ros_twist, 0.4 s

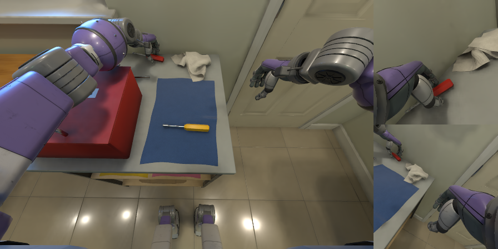R 458 -227 962, -1 10 -99, 100 2 0, 38, tips 15 20 124, 21 73 126, 4 73 125, -12 74 122. L 748 156 872, 13 -5 -99, -93 33 -14, 37, tips 15 -21 124, 21 -72 126, 4 -73 125, -12 -74 122. Base. Head 0 62. Camera 143 0 1315, 47 0 -88, 0 -100 0

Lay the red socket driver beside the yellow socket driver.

right_twist: {linear: {x: 0.000, y: 0.000, z: 0.000}, angular: {x: 0.00, y: 0.00, z: 0.00}}
right_gripper: {position: 0.038}
right_thumb: {thumb_x: 0.000, thumb_y: 0.000, thumb_z: 0.000}
right_index: {index_x: 0.000, index_y: 0.000, index_z: 0.000}
right_middle: {middle_x: 0.000, middle_y: 0.000, middle_z: 0.000}
right_ring: {ring_x: 0.000, ring_y: 0.000, ring_z: 0.000}
left_twist: {linear: {x: 0.005, y: 0.000, z: -0.002}, angular: {x: 0.00, y: 0.00, z: 0.00}}
left_gripper: {position: 0.030}
left_thumb: {thumb_x: 0.000, thumb_y: 0.003, thumb_z: 0.000}
left_index: {index_x: 0.000, index_y: 0.002, index_z: 0.000}
left_middle: {middle_x: -0.002, middle_y: 0.002, middle_z: 0.000}
left_ring: {ring_x: 0.000, ring_y: 0.006, ring_z: 0.000}
cmd_vel: {linear: {x: 0.000, y: 0.000}, angular: {z: 0.000}}
head: {pan: 0.00, tilt: 0.00}
